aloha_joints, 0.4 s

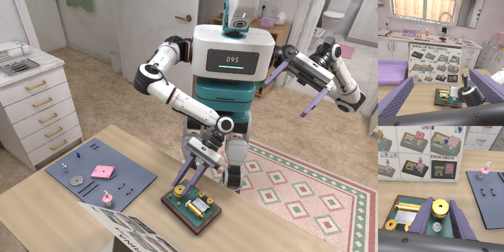R joints 93 14 -112 94 -130 97 126, 575 -157 886, 58 -50 -65, -65 -76 0, 37. L joints 50 57 -12 139 -105 68 44, 450 132 1192, 72 -63 -30, -56 -78 29, 128. Torso joints 331. Base. Camera 1086 -131 1562, -78 -2 -62, -7 100 6
[0.873, 0.989, -0.206, 2.432, -1.836, 1.196, 0.773, 1.00, 1.621, 0.247, -1.958, 1.646, -2.275, 1.690, 2.194, 0.29, 0.331, 0.000, 0.000, 0.000]

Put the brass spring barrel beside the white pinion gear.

[0.873, 0.989, -0.205, 2.433, -1.836, 1.195, 0.773, 1.00, 1.578, 0.235, -1.981, 1.621, -2.310, 1.669, 2.217, 0.25, 0.331, 0.000, 0.000, 0.000]
